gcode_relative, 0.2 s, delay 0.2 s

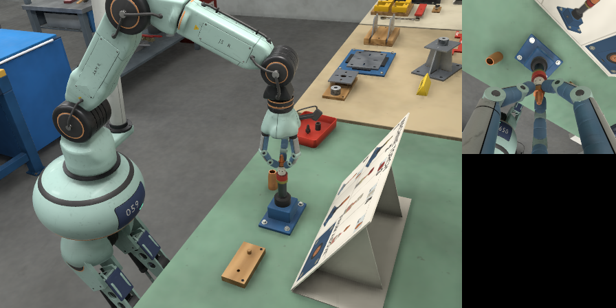R 529 51 183, -1 0 -100, 8 -100 0, 14, tips 0 -15 146, 14 5 146, -12 9 145. Base. Camera 802 -795 803, -36 75 -55, 92 38 -9

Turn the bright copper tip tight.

G91 G1 X-0.9 Y0.9 Z25.2 A0.0 B0.0 C0.0 S44.6
M100 (thumb) 0.0 -11.5 0.1
M100 (index) 8.7 7.0 0.1
M100 (middle) -10.4 4.4 1.1
